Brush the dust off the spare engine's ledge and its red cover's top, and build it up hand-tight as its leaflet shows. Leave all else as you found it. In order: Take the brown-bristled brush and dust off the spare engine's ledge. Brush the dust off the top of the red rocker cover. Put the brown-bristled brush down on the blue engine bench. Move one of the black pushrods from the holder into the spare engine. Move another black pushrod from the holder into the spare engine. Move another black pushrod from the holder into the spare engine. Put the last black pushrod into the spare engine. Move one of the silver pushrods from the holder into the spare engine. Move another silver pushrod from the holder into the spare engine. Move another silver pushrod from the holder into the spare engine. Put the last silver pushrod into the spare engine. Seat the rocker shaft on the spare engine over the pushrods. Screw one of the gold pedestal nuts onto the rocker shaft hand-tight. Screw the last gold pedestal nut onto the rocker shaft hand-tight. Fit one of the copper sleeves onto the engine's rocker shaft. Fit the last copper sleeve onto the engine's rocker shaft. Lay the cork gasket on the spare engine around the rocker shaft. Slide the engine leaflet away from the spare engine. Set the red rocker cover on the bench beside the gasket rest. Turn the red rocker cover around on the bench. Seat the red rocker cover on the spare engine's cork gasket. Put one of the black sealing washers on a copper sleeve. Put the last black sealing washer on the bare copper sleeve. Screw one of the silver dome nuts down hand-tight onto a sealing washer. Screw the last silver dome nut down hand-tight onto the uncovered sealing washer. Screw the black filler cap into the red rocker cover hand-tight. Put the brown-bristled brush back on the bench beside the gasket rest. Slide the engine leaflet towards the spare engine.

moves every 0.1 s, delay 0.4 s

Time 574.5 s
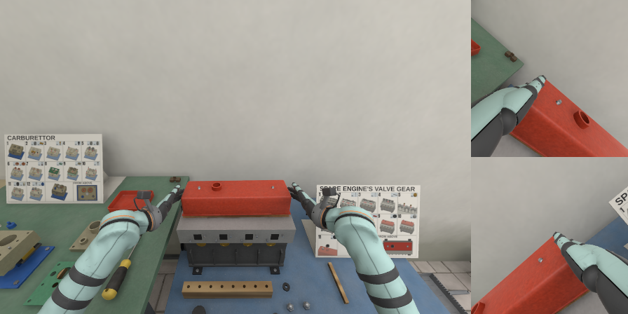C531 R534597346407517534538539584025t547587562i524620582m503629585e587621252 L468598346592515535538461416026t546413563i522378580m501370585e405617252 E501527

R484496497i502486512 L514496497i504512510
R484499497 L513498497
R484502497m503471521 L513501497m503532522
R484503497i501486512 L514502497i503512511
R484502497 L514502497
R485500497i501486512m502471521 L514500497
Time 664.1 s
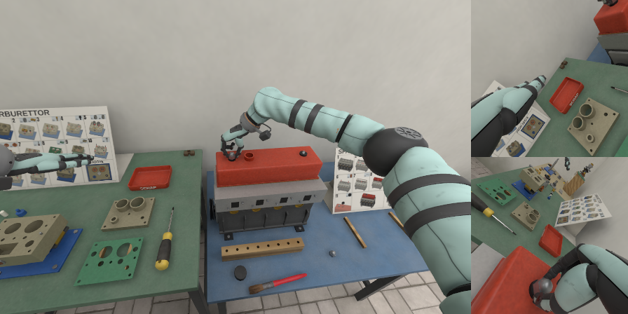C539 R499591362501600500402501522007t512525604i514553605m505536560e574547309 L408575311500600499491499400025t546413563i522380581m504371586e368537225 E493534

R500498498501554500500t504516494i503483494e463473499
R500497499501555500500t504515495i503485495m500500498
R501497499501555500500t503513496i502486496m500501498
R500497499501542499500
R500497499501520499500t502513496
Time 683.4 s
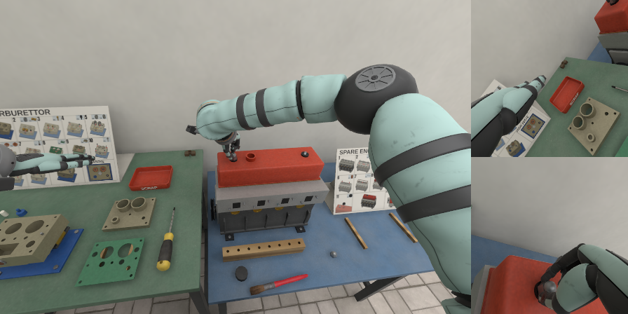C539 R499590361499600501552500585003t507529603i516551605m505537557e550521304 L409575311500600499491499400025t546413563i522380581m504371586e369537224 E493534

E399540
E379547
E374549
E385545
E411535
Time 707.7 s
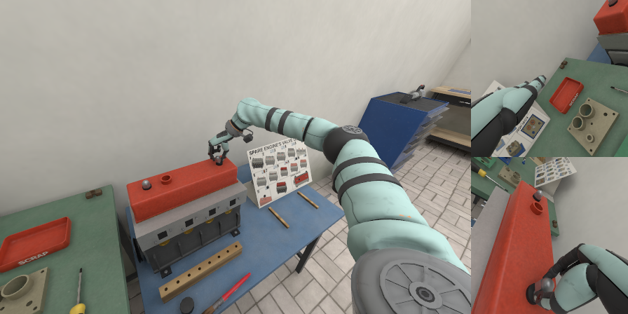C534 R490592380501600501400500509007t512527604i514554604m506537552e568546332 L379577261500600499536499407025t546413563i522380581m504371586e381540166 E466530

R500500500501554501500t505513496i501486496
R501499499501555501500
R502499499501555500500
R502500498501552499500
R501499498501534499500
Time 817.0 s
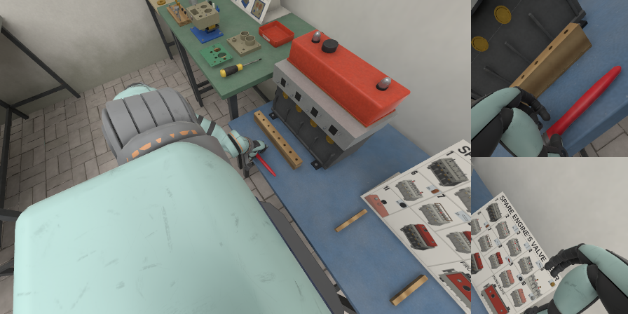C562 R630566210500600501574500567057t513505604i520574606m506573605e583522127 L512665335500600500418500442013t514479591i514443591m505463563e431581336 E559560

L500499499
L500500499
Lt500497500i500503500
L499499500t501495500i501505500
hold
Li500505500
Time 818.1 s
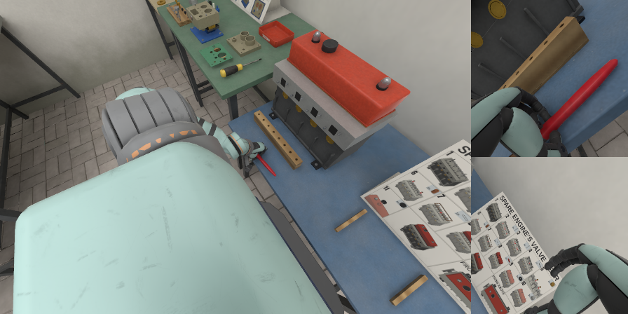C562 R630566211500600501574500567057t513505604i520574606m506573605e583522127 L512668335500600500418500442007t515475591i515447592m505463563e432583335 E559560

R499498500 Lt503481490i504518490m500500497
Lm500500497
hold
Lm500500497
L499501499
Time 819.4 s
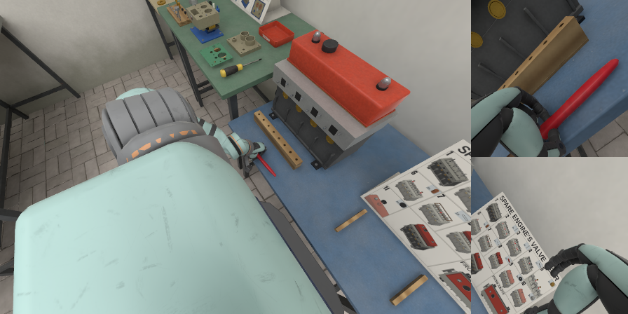C562 R630566211500600501574500567057t513505604i520574606m506573605e583522127 L512668335500600500418501442003t515472589i515450590m505463554e432583334 E559560

L513475479500501500500
L522483465500502500500e512520495
L526489459500502500500e517532489
L527494457500502500500e520539482
L528497456500502500500e523542477
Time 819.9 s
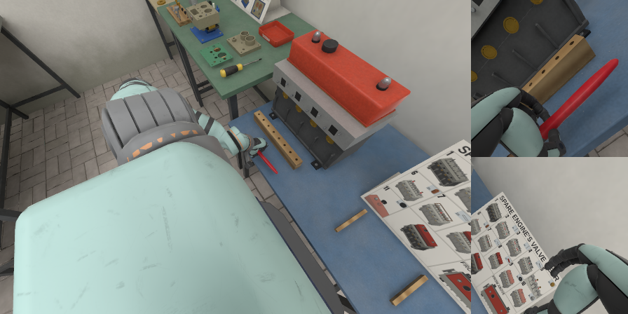C562 R630566211500600501574500567057t513505604i520574606m506573605e583522127 L512657333500600500418500442004t515472590i515450590m505462553e430577337 E559560

L528499456500502499500e526539474
L527501456500502499500e528536472
L527502456499503500500
L526504457
L526505457500502500500e531524467
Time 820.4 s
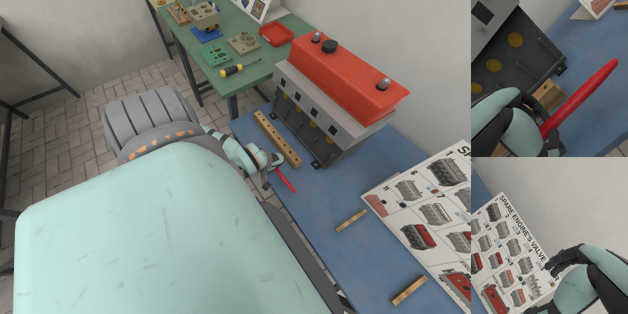C562 R630566211500600501574500567057t513505604i520574606m506573605e583522127 L527652311500600500416500445004t515472590i515450590m505462553e440595329 E559560

L526506457500503500500e532520469
L524508457e531516469
L523509456500502499500e530512469
L523509456500502499500e530508470
L522508456499502500500e529506470
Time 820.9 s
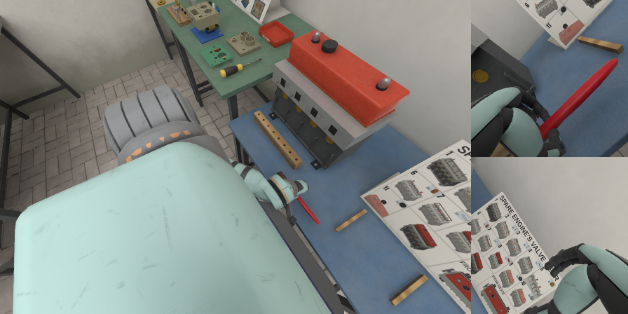C562 R630566211500600501574500567057t513505604i520574606m506573605e583522127 L542655287500600500414500448004t515472590i515450590m505462553e456613311 E559560

L521507456499502500500e528504470
L517506462500502499500e524501473
L513505470e519499479
L507507483
L502509495
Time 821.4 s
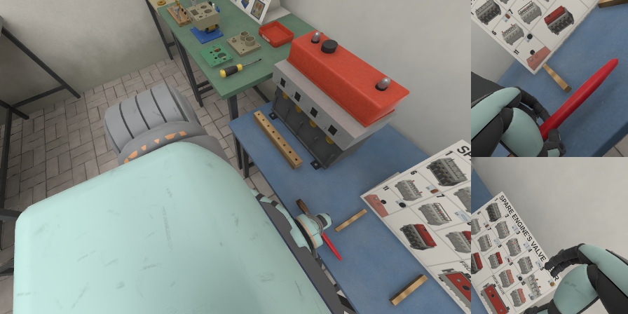C562 R630566211500600501574500567057t513505604i520574606m506573605e582522127 L556660262500600501412500452004t515472590i515450590m505462553e474619293 E559560

L499510499
L498510500
L499506501
hold
hold
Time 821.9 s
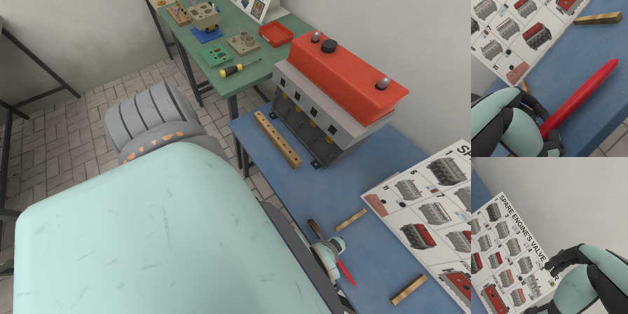C562 R629566211500600501574500567057t513505604i520574606m506573605e582522127 L562665248500600501412501453004t515472590i515450590m505462553e482619284 E559560

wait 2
Rt500499501i500502500m500501500
Rt500494501i499507500m499505501
Rt500489500i498510500m498511501
Rt500487499i498510499m498514500
Rt500490498i498508498m498512499
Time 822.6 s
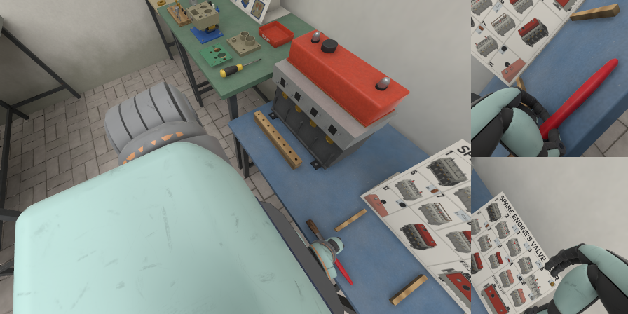C562 R629566211500600501574500567057t513505604i520574606m506573605e582522127 L562668248500600501412501453004t515472590i515450590m505462553e483619284 E559560

Rm499507499
hold
hold
Ri500501500
hold
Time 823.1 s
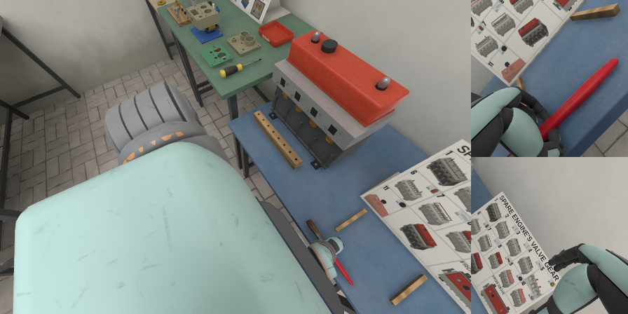C562 R629566211500600501574500567081t512491604i518587605m503588605e582522127 L562668248500600501412501453004t515472590i515450590m505462553e483619284 E559560

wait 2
E493499
E473496
E445491
E414486
E386482
E364479
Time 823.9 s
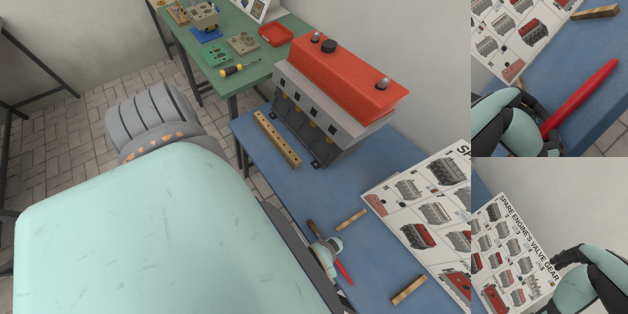C562 R630566212500600501574500567081t512489603i518589604m503590605e583522128 L562668249500600501412501453004t515472590i515450590m505462553e482619284 E559560

E350477
E345476
E349476
E361478
E382481
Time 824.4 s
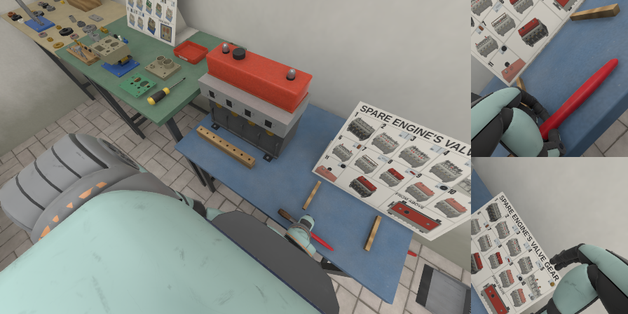C560 R624567272500600501534500594081t512490603i518589604m503590605e621523176 L547669273500600501444501417004t515472590i515450590m505462553e459620268 E532556

E409485
E442491
hold
hold
hold
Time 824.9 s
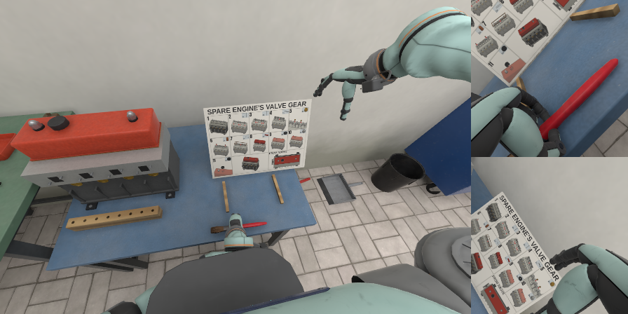C553 R556569344499600500457500590081t512490603i518589604m503590605e623525276 L501671290500600501520501402004t515472590i515450590m505462553e444622224 E486548

hold
hold
hold
hold
hold
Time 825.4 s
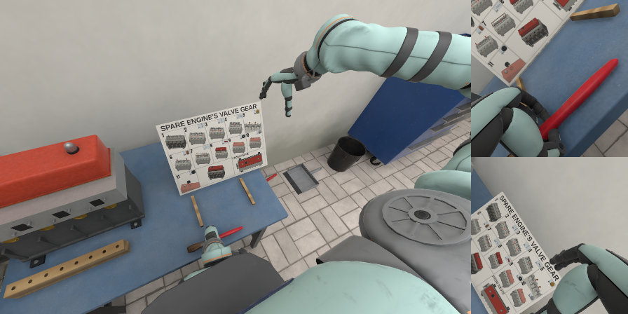C551 R531570352499600500439500580081t512490603i518589604m503590605e611526299 L488672289499600500539501408004t515472590i515450590m505462553e446623212 E474547

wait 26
R490501506499502499500t500508501i500494501m500497500 Lt501486493i503514492
R479505515497504498500t500514501i500488501m500492500 L500497499t500495498i501505498
R471511522495505497500t500516501i500485501m500488500 L499487499t500501500i500500501
R465515526494506496500t500514500i500487500m500488500 L498476499t500501500i500499500
R463517527494508496500t500513500i500488500m500488500 L493469495t500501499i500499499e499501493
R462517526494508497500t500506500i500488500m500488500 L487466489t500502500i500498499e495501488
R462518524494508497500t500506500i500495500m500488500 L481464485t500504500i500497499e494501483
R463520523495508496500t500505500i500495500m500495500 L477464482e494501481
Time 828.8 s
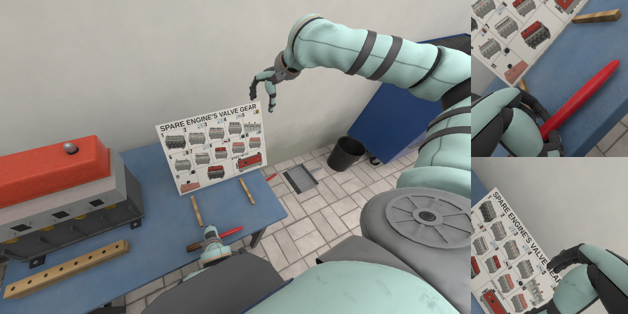C551 R521574360502600493445507583063t513503604i517576605m503580605e602534310 L488668288499600500539501408006t515474590i515449592m505462553e446623212 E474547

R463522523495507496500t500504500m500495500 L476464481t500502500m500500502e496501481
R464522524495507497500t501506499i500494499m500498499 L475463482i500498501m500501505e499500482
R465521524495508497500t500500501i500499500m500498500 L474463482m500500505e501500484
R466520523495507497500t500506499i500496499m500498499 L474465482i499499501m500500505e502500486
R473516517497505498500t500499500i500502500m500499500 L470472488m500500505e497499491
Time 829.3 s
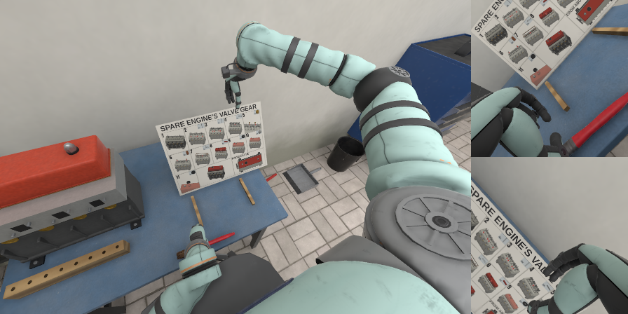C551 R501586375508597479458523588038t513514604i517564605m503566605e576544328 L479649282500600501539501408012t515478590i515445590m505462553e443624203 E474547

R482511510499503499500t500499500 L465481495499501501500e489498496
R491506505i500503501m500500501 L458489503e479498501
L453492511500502500500
L453487513
L454480512501502501500
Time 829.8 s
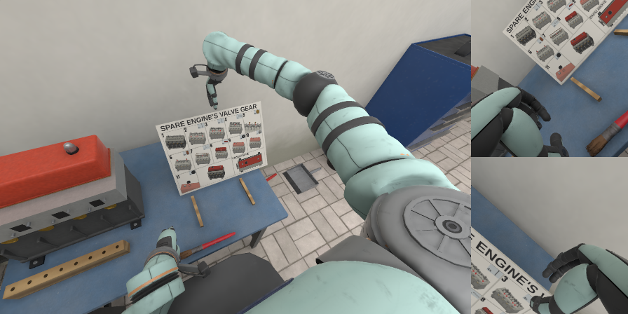C551 R484597386510594467470535589031t513519604i517560605m503563605e546549331 L464632274500600501539500408012t515478590i514444591m505463561e443624194 E474547

L456475510501502501500e481496518
L457471508500502501500e483496522
L456470504e484495522
L457471501500501500500e481493520
L457472498500502500500e477491517
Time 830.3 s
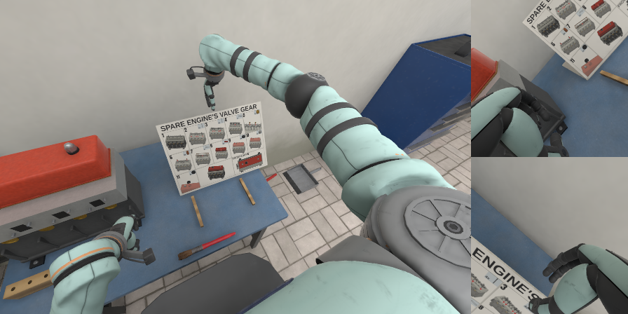C551 R483598387510594467471534589034t513516604i517563606m503563605e542550331 L438624280500600500535500406012t515478590i514444592m505463562e431622198 E474547

L456472495500502501500e473489513
L455474492500502501500e470486507
L456475489e460480495
L457474487500502500500e454474487
L458472487
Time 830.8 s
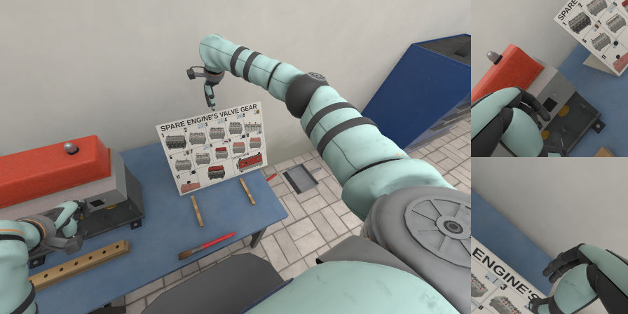C551 R483598387510594468471534589034t513516604i517563606m503563605e542550331 L413609282501600500531500405012t515478590i514444592m505463562e420619208 E474547

L463466490500502501500
L471459494500502501500
L483454502500502500500e465460507
L494453509e469458513
L502462510500501500500e477464512
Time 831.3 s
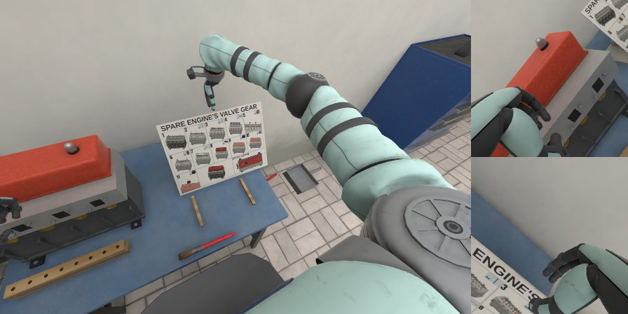C551 R483598387510594468471534589034t513516604i517563606m503563605e542550331 L389594276500600500528500404012t515478590i514444592m505463562e399607206 E474547

L505473508
L504485504501501500500
hold
hold
hold
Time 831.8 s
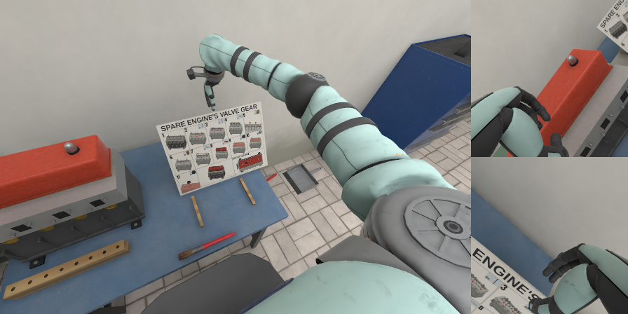C551 R483598387510594468471534589034t513516604i517563606m503563605e542550331 L383572279500600500525500403012t515478590i514444592m505463562e380584208 E474547

hold
hold
L502499500
hold
hold
hold
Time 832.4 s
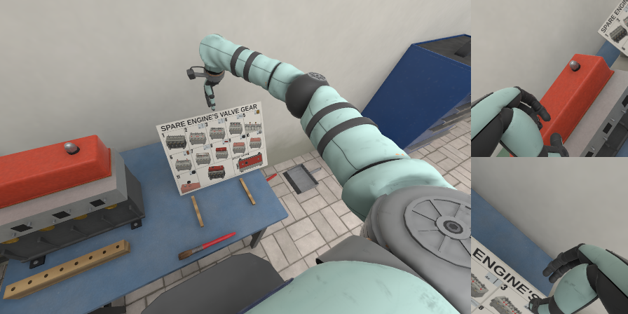C551 R483598387510594468471534589034t513516604i517563606m503563605e542550331 L383570280500600501524500403012t515478590i514444592m505463562e379581209 E474547

R500496499500497499500
R499494499500494499500
R500497499500494499500
R501501499500495499500
hold
hold
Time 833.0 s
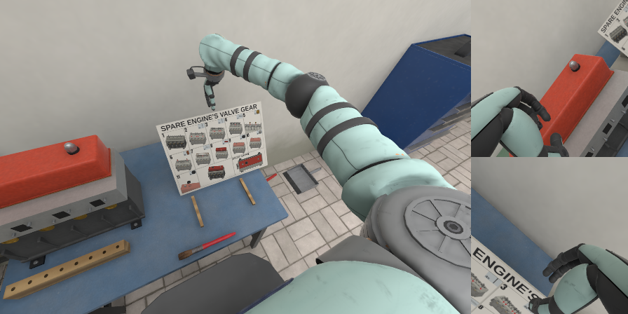C551 R483598387511594468469534589034t513516604i517563606m503563605e542550331 L383570280500600501524500403012t515478590i514444592m505463562e379581210 E474547

hold
hold
hold
hold
hold
R503505496500500501500
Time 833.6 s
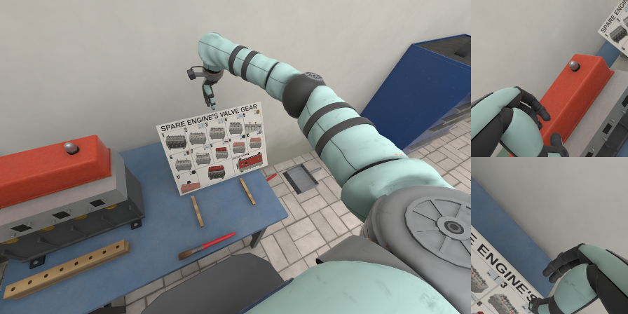C551 R483598387514594469463535586034t513516604i517563606m503563605e540550331 L383570280500600501524500403012t515478590i514444592m505463562e379581210 E474547

R504511494
R504513494
R503514494
R503513494500500501500
R503511495
R502505497
hold
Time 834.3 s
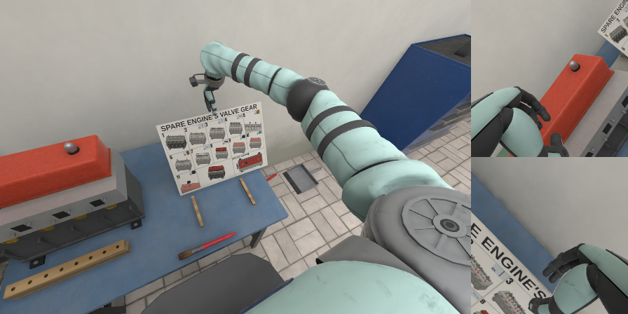C551 R484603385514594469463534586034t513516604i517563606m503563605e543553331 L383570280500600501524500403012t515478590i514444592m505463562e379581210 E474547

hold
Rt500505500i500494500m500495500
hold
Rt500505500i500494500m500494500
Rt500504500i500494500m500494500
Rt500504500i500494500m500494500
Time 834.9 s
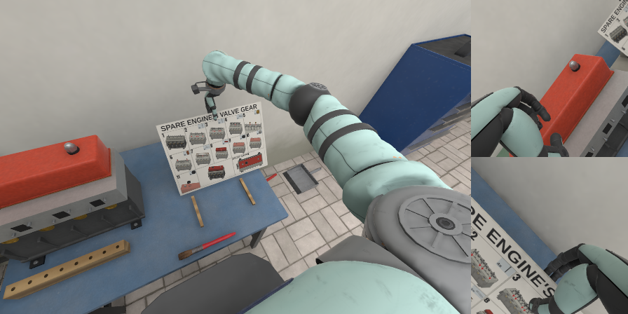C551 R484607384513594469463534586034t513516604i517563606m503563605e546555331 L383570280500600501524500403012t515478590i514444592m505463562e379581210 E474547

Rt500504500i500494500m500494500
Rt500504500i500493500m500494500
Rt500504500i500493500m500494500
Rt500504500i500493500m500494500
Rt500505500i500498499m500494499
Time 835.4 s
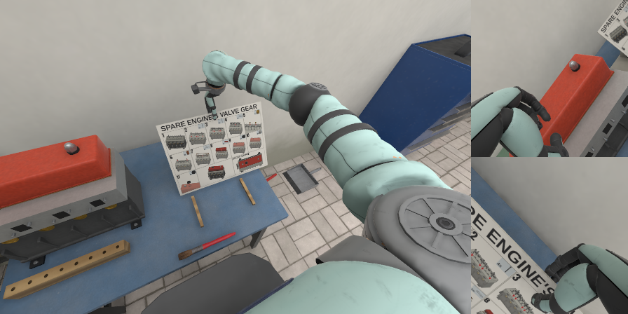C551 R484607384513594469463534586018t513523604i517553606m503553606e545555331 L383570280500600501524500403012t515478590i514444592m505463562e379581210 E474547

Rt500505500m500494499
Rt500505500
Rt500505500m500500499
Rt500503499i500498500m500498499
Rt501508497i500494498m500495498
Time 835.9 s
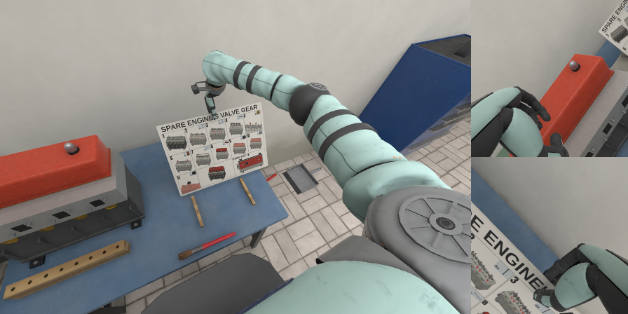C551 R484607384513594469463534586004t513529605i517546606m503545606e546555331 L383570280500600501524500403012t515478590i514444592m505463562e379581209 E474547

Rt501513494i499490496m501493497
Rt501515494i499490496m501492496
R497498497t501515494m501492496
R490496494
R483496492500502500500 L501498499
R478496490
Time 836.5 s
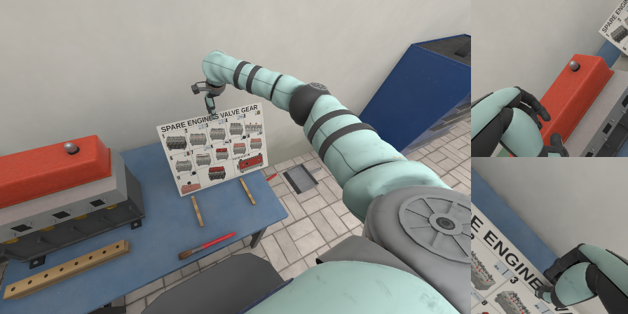C551 R484607384513594469463534586000t513533604i517544605m503544606e546555331 L383570280500600501524500403012t515478590i514444592m505463562e379581210 E474547

R477497490501502500500
R477498490501503500500
R479498490500503500500
R483499491
R489500494500501501500
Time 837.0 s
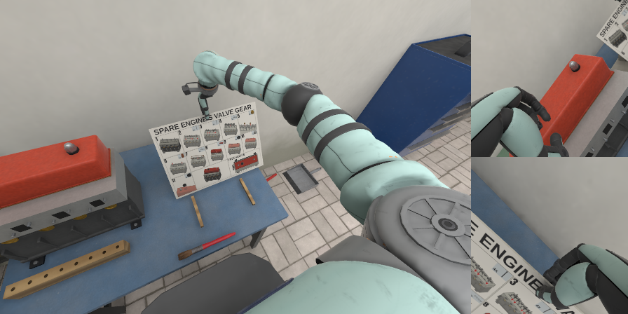C551 R477607381513594468464534587000t513533604i517543605m504544606e540555330 L383570280500600500524500403012t515478590i514444592m505463562e379581209 E474547

hold
hold
hold
hold
Rt502511496i500495498m500494497 L506496490
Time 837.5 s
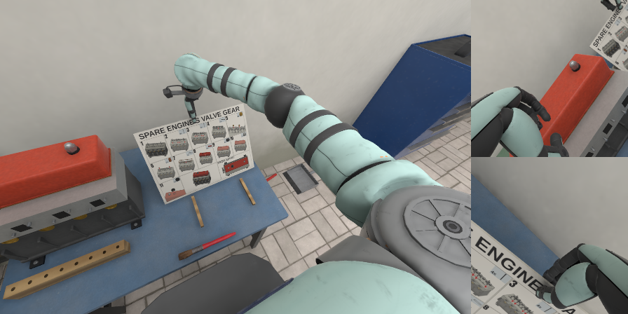C551 R466607377511594468467534588000t512533604i517543605m504544606e531555328 L384570280500600501524500403012t515478590i514444592m505463562e379581210 E474547

R501496500t501504499i500498499m500498499 L510494480
R500485503t500499500i500501500m500501500 L514492472e495492475
R499472505t500499500i500501500m500501500 L516491468e496491474
R500463504t500498500i500502500m500502500 L513493472e498492478
R502457500t500498500i500502500m500502500 L510495481
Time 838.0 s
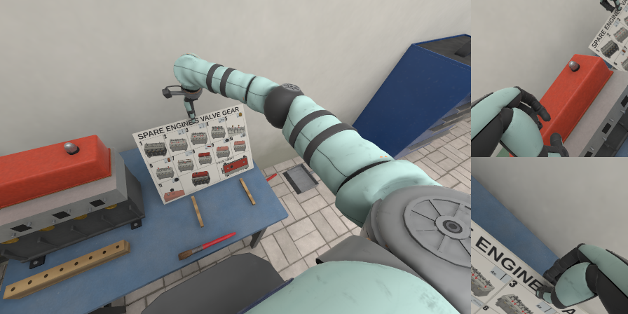C551 R466607377511594468467534588000t512533604i517543605m504544606e531555328 L384570278500600501524501403012t515478590i514444592m505463562e378580207 E474547

R508454490t500494500i500506500m500507499 L506496491
R513453480t500489500i500512500m500512499e524477507 L503498497
R515454474t500489500i500513500m500513499
R514456472m500509500
R511465477
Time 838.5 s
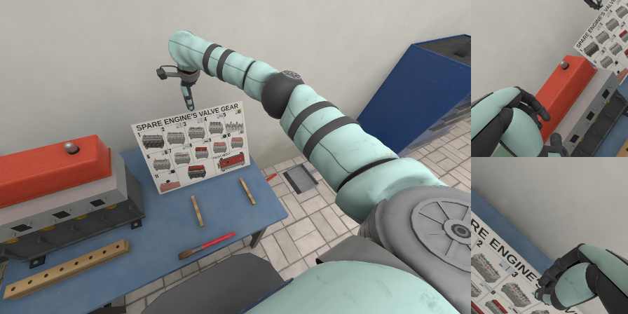C551 R465592379511594468468534588004t512530604i517546605m503547606e529547328 L391567265500600501524501403012t515478590i514444592m505463562e377576195 E474547

R507476483499500499500
R504487490i501501500
R502495497
hold
hold
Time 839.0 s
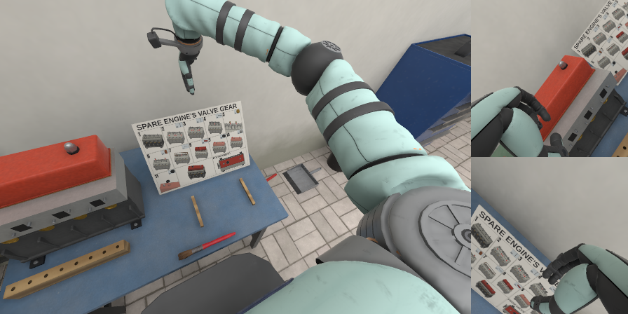C551 R471569367511594469467533589029t512519604i517559605m503560605e542535331 L391567264500600501524501403012t515478590i514444592m505463562e376576194 E474547

hold
hold
hold
L501498499
hold
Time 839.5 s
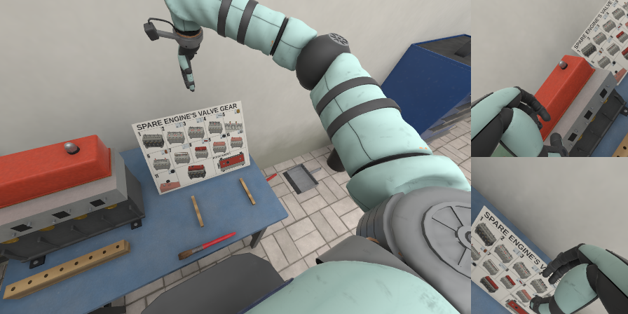C551 R472566365511594468468534588030t512518604i518560605m503561605e543533331 L391567264500600501524500403012t515478590i514444592m505463562e376576194 E474547

hold
R497509508502500501500t501498500i500502500m500502500 L497500508
R493520517503499501500 L492502518
R488529524504498502500 L487505527e503511528
R485536527505498502500t500499500 L485506531e506515534
R486540528505499502500 L488504526e506512529
R489540527506498503500 L493502517e506508520
R494538521506498502500 L497500507e504506511
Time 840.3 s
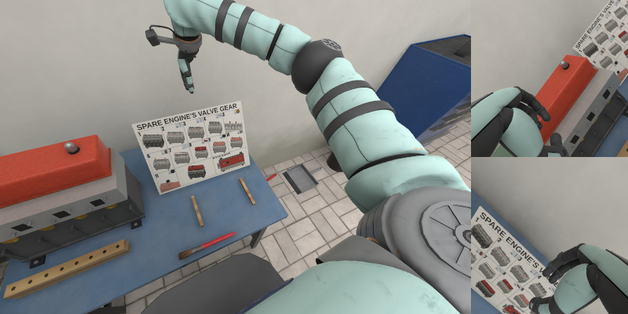C551 R470570369511595470467532589032t513517604i518562605m503562605e540536331 L389567268500600500524500403012t515478590i514444592m505463562e376576198 E474547

R498535514505499502500 Le502503505
R501530505
R503525499502500501500
R503521496
R503517496
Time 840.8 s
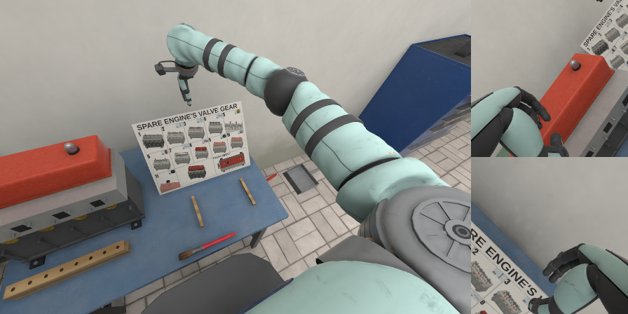C551 R463592383509597478463524590034t513516604i518562605m503563605e529548328 L383570279501600500524500403012t515478590i514444592m505463562e379581209 E474547

R502510497
hold
hold
Rt500503500i500498500m500497500
R502498499t500505500i500496500m500495500
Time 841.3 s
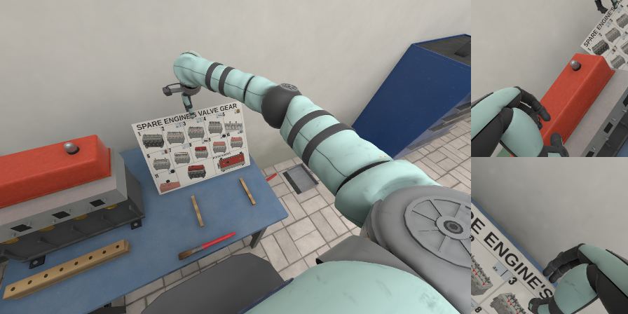C551 R463606384508598481462521590034t513516604i518562605m503563605e530555328 L383570280500600501524500403012t515478590i514444592m505463562e379581209 E474547

Rm500495500
Rt500504500i500496500m500495500
Rt500504500i500497500m500495500
Rt500504500i500497500m500495500
Rt500504500i500497500m500495500
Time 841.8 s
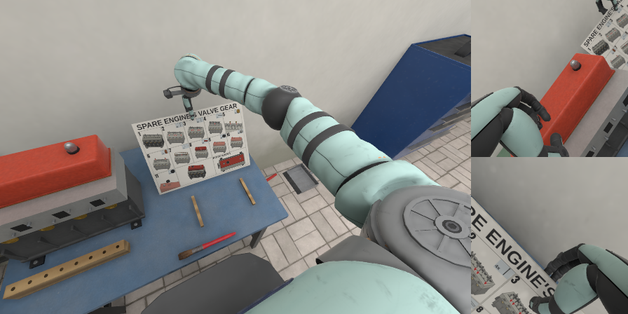C551 R463607384507598481462520590028t513519604i518560605m503559605e530556328 L383570280500600501524500403012t515478590i514444592m505463562e379581209 E474547

Rt500504500i500497501m500495500
Rt500504500i500497501m500495500
Rt500504500i500496500m500495500
Rt499504500i500494500m500494500
Rt499504500i500493499m500500499
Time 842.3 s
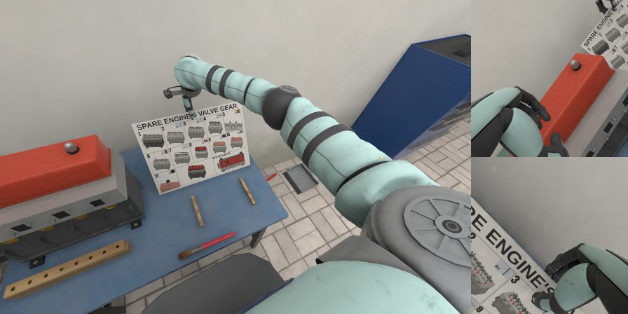C551 R463607384507598481462520590017t513525604i518555605m503552605e530556328 L383570280500600501524500403012t515478590i514444592m505463562e379581209 E474547

Rt500504500i500494500m500501499
Rt500505500i500494500
Rt500505500i500495500
Rt500505500i500500499
Rt500504499i499495498m500499500
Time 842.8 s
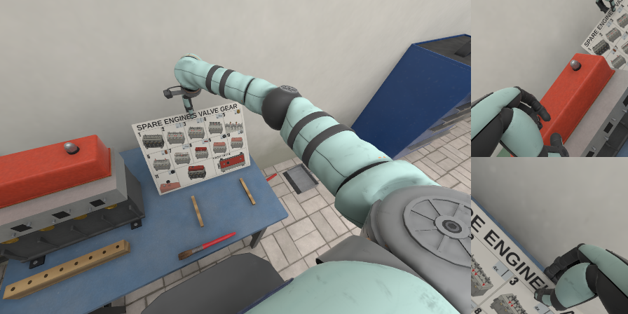C551 R463607384507598481462520590005t513530604i518548605m503548605e530556328 L383570280500600501524500403012t515478590i514444592m505463562e379581209 E474547

Rt501509496i499491497m500497499
Rt502515493i499487495m500495498
hold
Rt502515493i498487494m500496498
hold
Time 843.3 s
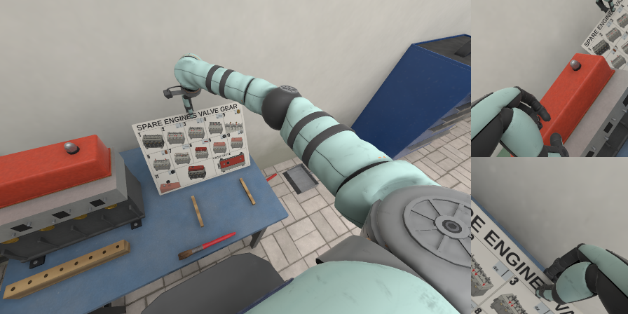C551 R463607384507598481462520590001t513534605i518546606m503548605e530556328 L383570280500600501524500403012t515478590i514444592m505463562e379581209 E474547

Ri498487495
Rt502515494
hold
hold
R502494497
R503490495500499500500
